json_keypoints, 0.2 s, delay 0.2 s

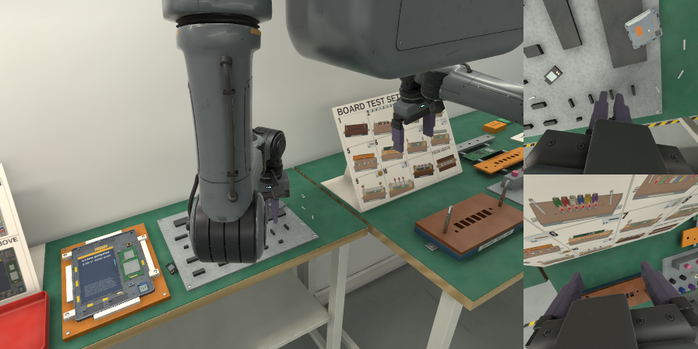R 238 -351 174, 1 -21 -98, -4 -98 21, 94. L 287 77 47, 2 0 -100, -41 -91 -1, 13. Base. Camera -362 405 587, 78 -38 -49, -46 -89 -6
{"right": {"points": [237.6, -325.8, 291.9, 240.8, -294.8, 162.8, 236.1, -406.2, 186.2]}, "left": {"points": [284.8, 76.3, 167.3, 280.3, 61.5, 47.2, 293.9, 91.5, 47.5]}, "base": [0.0, 0.0, 0.000]}

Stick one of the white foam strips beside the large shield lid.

{"right": {"points": [237.4, -326.3, 292.0, 240.6, -295.1, 162.9, 236.0, -406.6, 186.1]}, "left": {"points": [289.9, -31.5, 159.3, 282.1, -45.8, 39.3, 298.4, -17.1, 39.4]}, "base": [0.1, 0.1, 0.000]}
